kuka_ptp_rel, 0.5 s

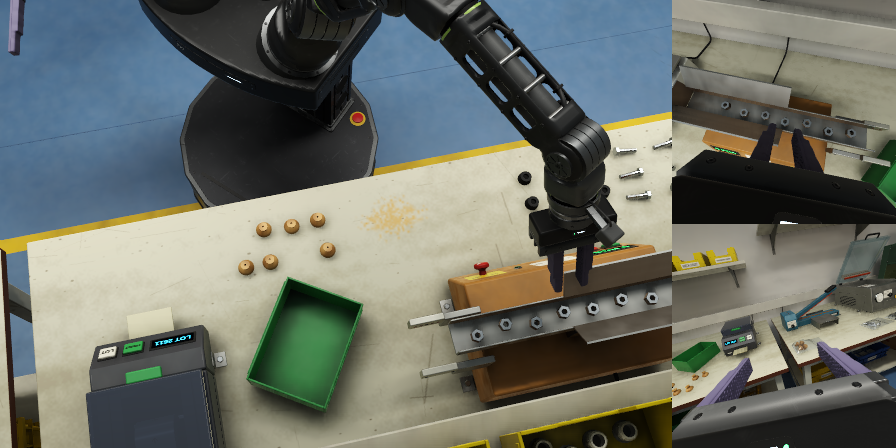R joints 31 -15 -10 144 80 54 39, 450 -260 280, 81 51 -28, 54 -84 4, 110. L joints 38 10 -38 73 10 53 -33, 266 794 290, 24 40 -88, 72 -69 -12, 29. Torso joints 543. Camera 704 634 1337, -28 -17 -94, -54 84 1

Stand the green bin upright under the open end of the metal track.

L: PTP_REL {A1 -13.15, A2 -17.29, A3 8.90, A4 23.39, A5 -28.07, A6 -4.87, A7 29.44}
